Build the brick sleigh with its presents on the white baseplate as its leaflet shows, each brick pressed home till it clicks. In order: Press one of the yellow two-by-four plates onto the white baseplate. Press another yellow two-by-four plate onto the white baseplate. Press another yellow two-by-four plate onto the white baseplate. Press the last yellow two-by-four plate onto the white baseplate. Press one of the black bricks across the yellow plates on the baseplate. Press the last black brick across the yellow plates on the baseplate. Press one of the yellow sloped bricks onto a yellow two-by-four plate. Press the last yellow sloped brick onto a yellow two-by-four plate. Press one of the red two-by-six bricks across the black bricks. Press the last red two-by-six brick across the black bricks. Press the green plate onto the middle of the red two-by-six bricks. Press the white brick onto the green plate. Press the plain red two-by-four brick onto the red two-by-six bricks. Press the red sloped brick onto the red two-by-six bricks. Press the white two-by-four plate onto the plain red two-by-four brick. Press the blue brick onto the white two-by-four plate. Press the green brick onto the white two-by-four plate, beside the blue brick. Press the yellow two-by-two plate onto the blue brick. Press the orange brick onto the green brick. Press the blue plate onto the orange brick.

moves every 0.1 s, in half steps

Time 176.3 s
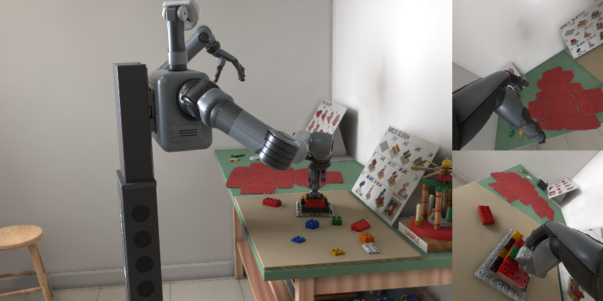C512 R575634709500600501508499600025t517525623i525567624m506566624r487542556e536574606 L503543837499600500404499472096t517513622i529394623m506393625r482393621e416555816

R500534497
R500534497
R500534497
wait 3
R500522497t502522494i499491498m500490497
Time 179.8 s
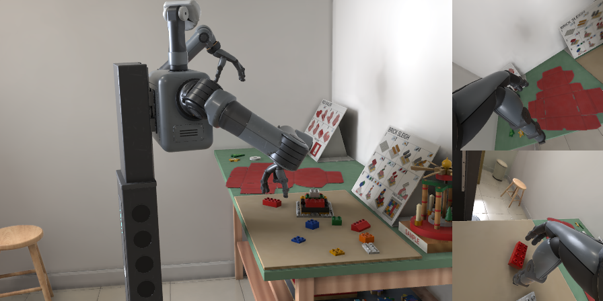C512 R541640729499600499428500569078t516499623i528594625m506594625r487540567e545580629 L503544838499600500404499472096t517513622i529394623m506393625r482393621e416555816

R482514511500486500500
R490508505500492500500
R496502502
hold
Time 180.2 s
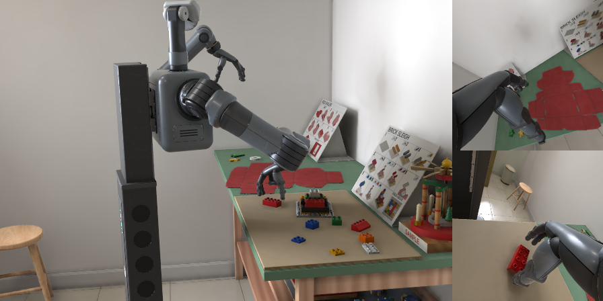C512 R539642730499600499423500564078t516499623i528594625m506594625r487540567e545581632 L503544838499600500404499472096t517513622i529394623m506393625r482393621e416555816

hold
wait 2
R500504500
R500512500
R500520500
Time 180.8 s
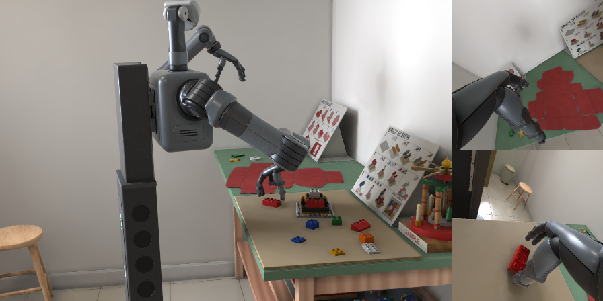C512 R539644730499600499423500564078t516499623i528594625m506594625r487540567e545582632 L503544838499600500404499472096t517513622i529394623m506393625r482393621e416555816

R500526500t500504500i500497500m500497500
R500522500t500506500i500495500m500495500
R500514500t500506500i500495500m500495500
R501508499t500505500i500495500m500495500
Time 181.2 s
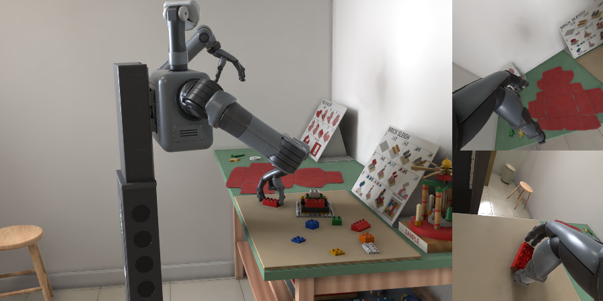C512 R539648730499600499423500564069t517504623i527589625m506590625r487540567e544583633 L503544838499600500404499472096t517513622i529394623m506393625r482393621e416555816

Rt500505500i499495500m500495500
Rt500505500i499495500m500495500
Rt500505500i500495500m500495500
Rt501507500m500497500
Rt502524497i499489499m500490498r500500498
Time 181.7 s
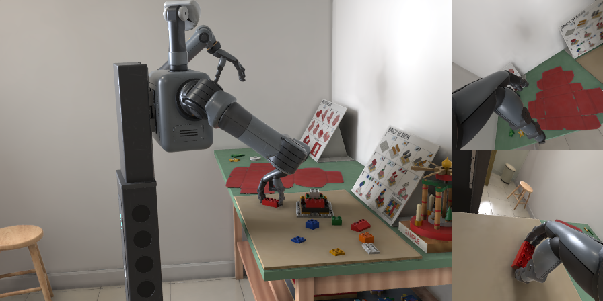C512 R539648730499600499423500564060t517508623i527584625m506585625r487540567e544583632 L503544838499600500404499472096t517513622i529394623m506393625r482393621e416555816

Rt503540492i499481498m500482496r500500497
Rt503544489i498478497m500479495r500500497
R500498500t504544488i498476496m500477494r500500497
R500494500r500500497
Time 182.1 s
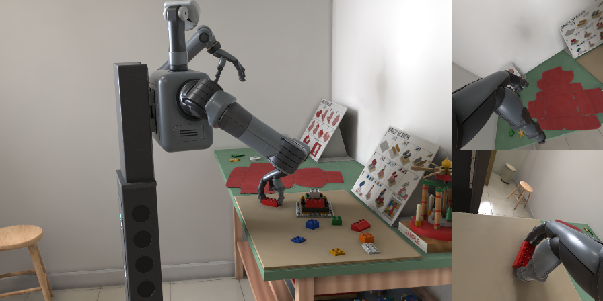C512 R539648730499600499423500564057t515511623i527584624m506584624r487540563e544583632 L503544838499600500404499472096t517513622i529394623m506393625r482393621e416555816

R500488500r500500497
R500476500r500500497
R500464500
R504450496500496500500r500501497e514474494
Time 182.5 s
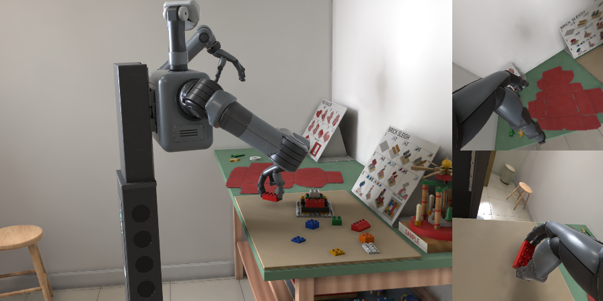C512 R539642730499600499423500564057t515511624i527584624m506584624r487540559e545581632 L503544838499600500404499472096t517513622i529394623m506393625r482393621e416555816

R511442488500494500500
R530438473500486500500
R547442456500476500500t506544487r500501499
R564450444500470500500
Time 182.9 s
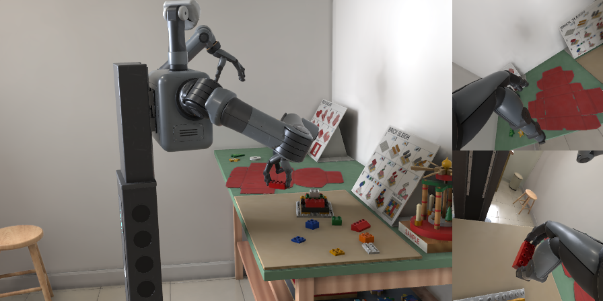C512 R549628722500600500414500551057t516511624i527584624m506584624r487542557e549572628 L503544838499600500404499472096t517513622i529394623m506393625r482393621e416555816

R570462440499468501500
R572476438499466501500
R572488438500466500500
R568496443499468499500
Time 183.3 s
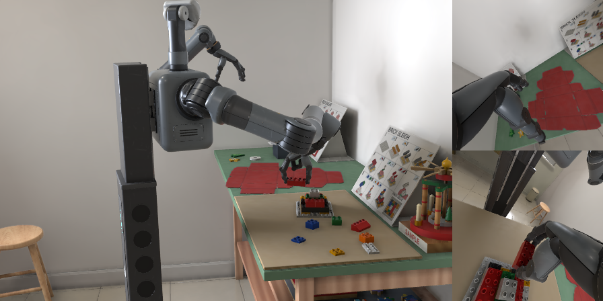C512 R562624710500600500405500531057t516511623i527584624m506584624r487542557e551568627 L503544838499600500404499472096t517513622i529394623m506393625r482393621e416555816

R564498447499470499500
R551502455499474501500
R541506464497480500500
R527512476499488499500
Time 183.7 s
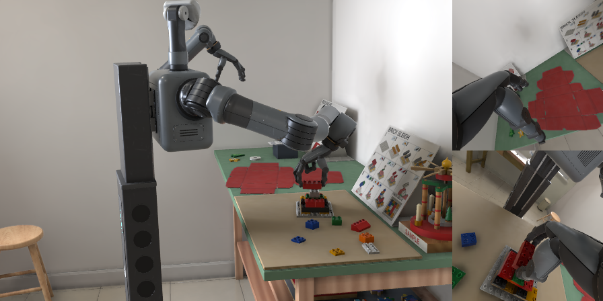C512 R573625701499600499401500513057t516511623i527584624m506584624r487542557e552566629 L503544838499600500404499472096t517513622i529394623m506393625r482393621e416555816

R515514486499492499500
R507510493
hold
R500500500 L500500500
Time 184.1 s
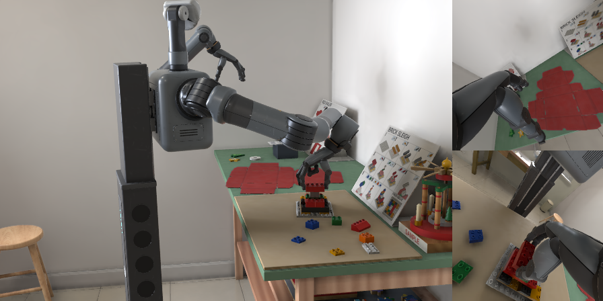C512 R574626700500600499401500511057t516511623i527584624m506584624r487542557e552566629 L503544838499600500404499472096t517513622i529394623m506393625r482393621e416555816

Rt507544487r500501499
hold
hold
hold
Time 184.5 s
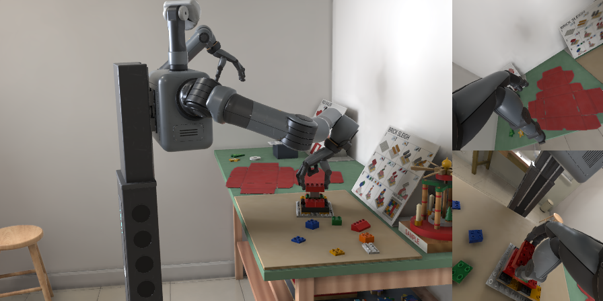C512 R574626700500600499401500511057t518511624i527584624m506584624r486543556e552566629 L503544838499600500404499472096t517513622i529394623m506393625r482393621e416555816

R501502499500502500500
R503504497
R501510499
R500518500
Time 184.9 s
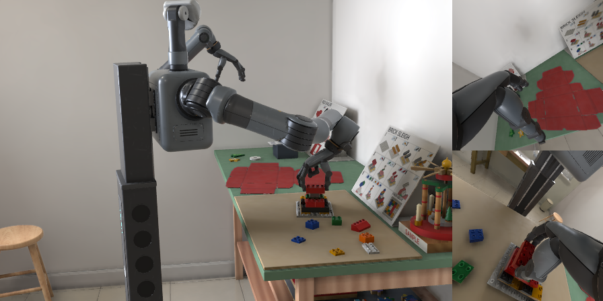C512 R575628700500600499401500512057t518511624i527584624m506584624r486543556e552566629 L503544838499600500404499472096t517513622i529394623m506393625r482393621e416555816

R500520500
R500520500
R500520503e503502508
R500518503t504544487
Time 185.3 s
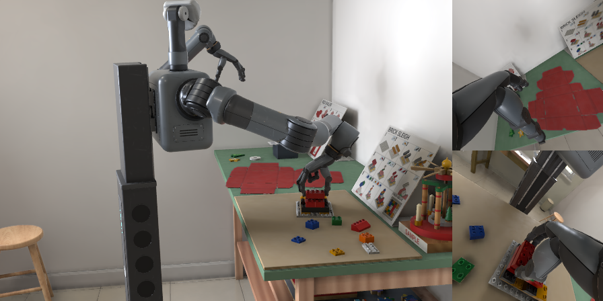C512 R575633700500600499401500512057t518511624i527584624m506584624r486543556e552568630 L503544838499600500404499472096t517513622i529394623m506393625r482393621e416555816

R500512503
R497510503
R496508502
R497508500
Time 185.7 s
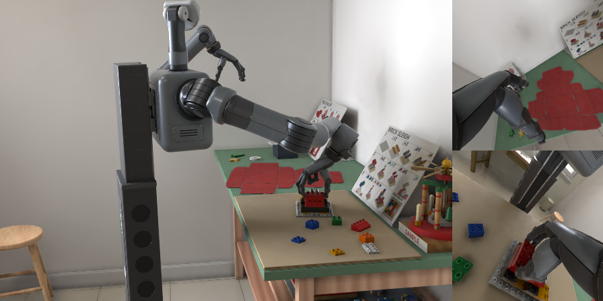C512 R574634700500600499401500512057t517510624i527584624m506584624r486543556e552568631 L503544838499600500404499472096t517513622i529394623m506393625r482393621e416555816

R499512499
R500520500
R501528499
R501528499
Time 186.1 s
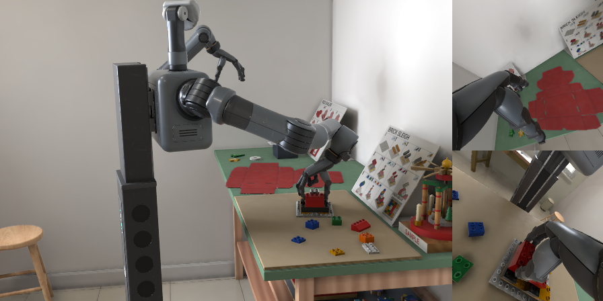C512 R574636700500600499401500512057t517510623i527583624m506584624r486543556e551569632 L503543838499600500404499472096t517513622i529394623m506393625r482393621e416555816

R501532499499502501500
R501534499
R501534499
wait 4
R503524497t501524497i499489499m500489498
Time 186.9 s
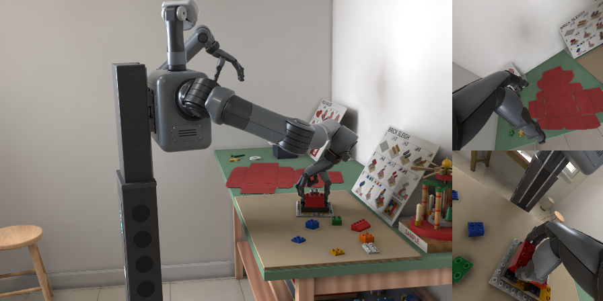C512 R574636700500600499401500512057t517510623i527583624m506583623r486543556e551570632 L502543837500600500404500472096t517513622i529394623m506393625r482393621e416555816

R503512497t499500500i500499500m500499500
R501506499t500499500i500501500m500501500
R501500499t500499500i500501500m500501500
R501496499t501499500i500502500m500501500
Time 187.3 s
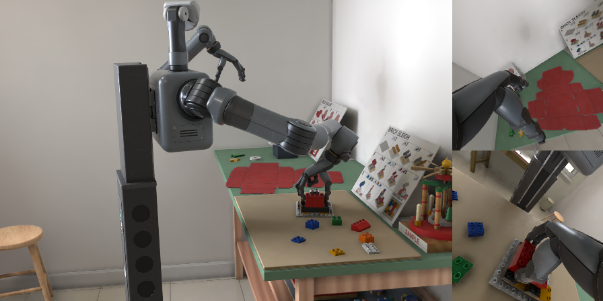C512 R574636700499600498401499512062t516507623i527585624m506585624r486543556e551570631 L503544838499600500404499472096t517513622i529394623m506393625r482393621e416555816

Rt501498500i500502500m500502500
Rt501492500i501507501m500509501r500499504
R501500499t500491500i501509501m500510501r500497506
Rt500495500i500505500m500506500r500497507
